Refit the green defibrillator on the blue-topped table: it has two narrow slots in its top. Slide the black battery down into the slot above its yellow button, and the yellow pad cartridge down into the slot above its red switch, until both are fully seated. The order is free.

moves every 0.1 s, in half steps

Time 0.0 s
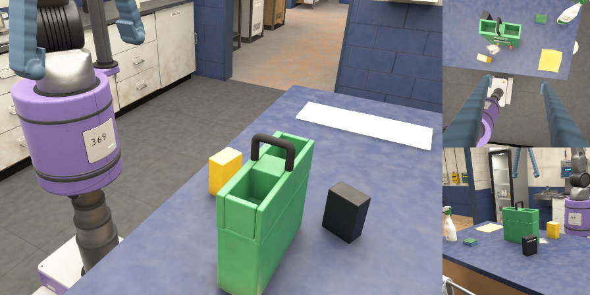C531 R447549400499600500450500413190e397423493

R498498501500500500460
R506504507500498500460
R515516515499494498460
R528532525501486498460
R542546538501478496460
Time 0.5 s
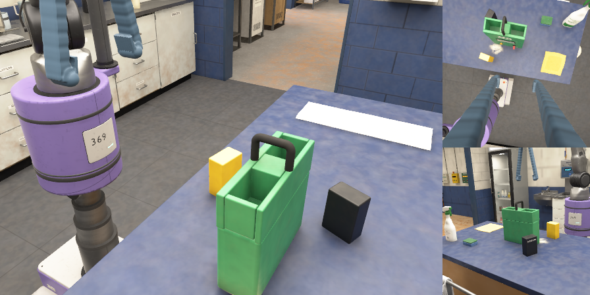C531 R451554404500600501457501410118e397423494

R552556544500472494461
R554558551500468492500
R553556547502466491500
R550554544502466491500
R549552542502464491500
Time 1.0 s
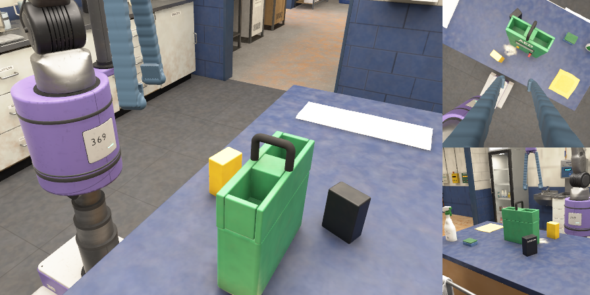C531 R466571417505600502487503401093e400424495

R547546543504466491500
R545546543503466489500
R547548541501464489500
R545546541502464491500
R544546539502466491500
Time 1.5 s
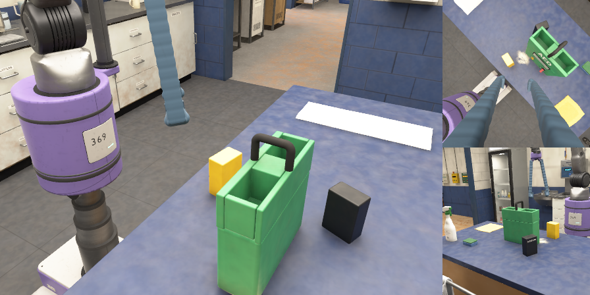C531 R478585428510599506521504402093e406425492

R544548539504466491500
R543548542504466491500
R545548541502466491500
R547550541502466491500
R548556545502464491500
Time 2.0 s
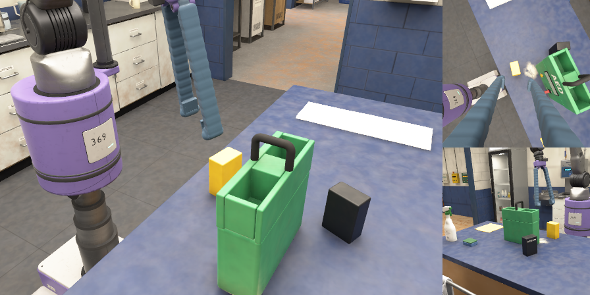C531 R491599439513598512551504414093e415428487

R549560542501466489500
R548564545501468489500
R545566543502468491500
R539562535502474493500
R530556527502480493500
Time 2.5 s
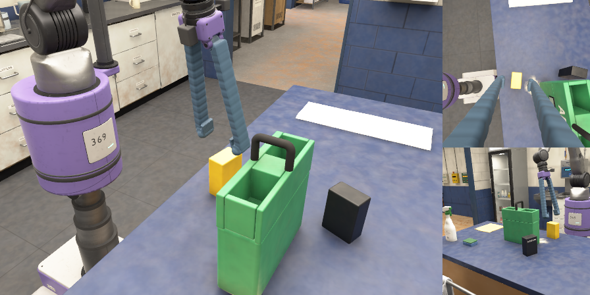C531 R503617450514597517574501433092e430435480

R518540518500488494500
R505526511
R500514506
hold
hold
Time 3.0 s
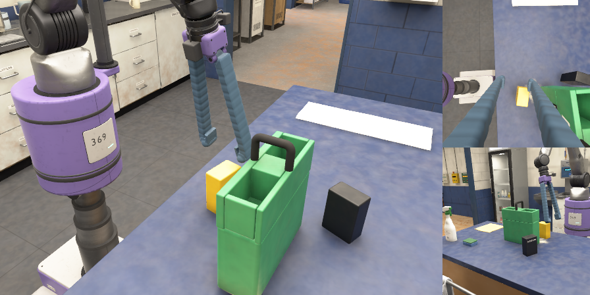C531 R505623452516597518576500435093e434437477

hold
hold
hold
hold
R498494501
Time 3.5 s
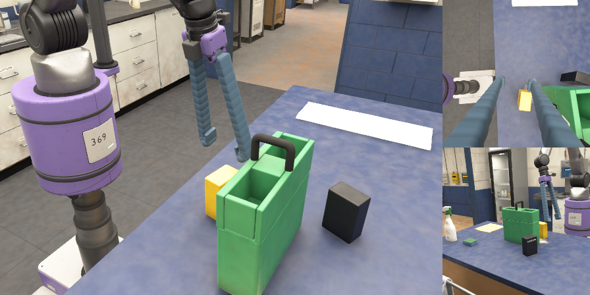C531 R505623452516597518576500435093e434437477

hold
hold
hold
R499482498500500500488
R498466492
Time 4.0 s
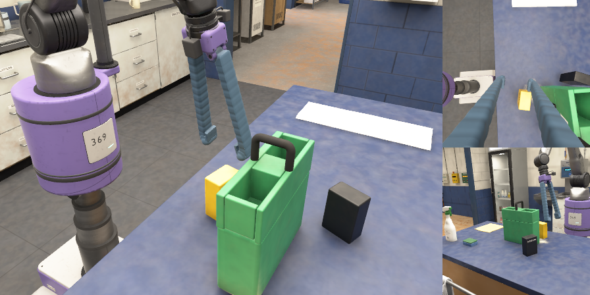C531 R505620452516597518576500435084e433437477

R494456471500502500500
R492462444
R491486426502502501500
R492512421501504502500
R494528435
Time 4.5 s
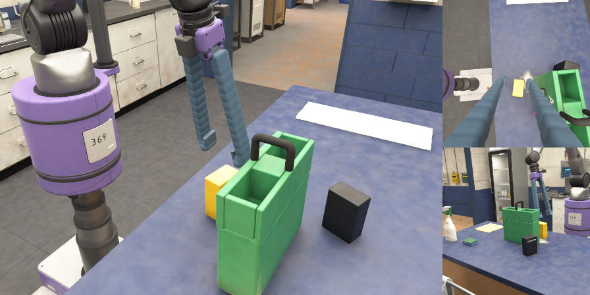C531 R503617435516597519575501433081e431438471

R494532458
R496526478
R500520494
R500510500
hold
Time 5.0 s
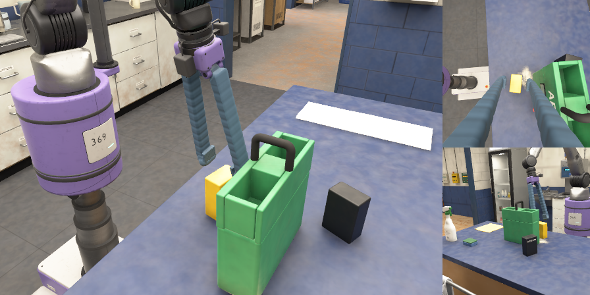C531 R503623430516597518574501433081e435442465

hold
hold
hold
R498502501
R498506501
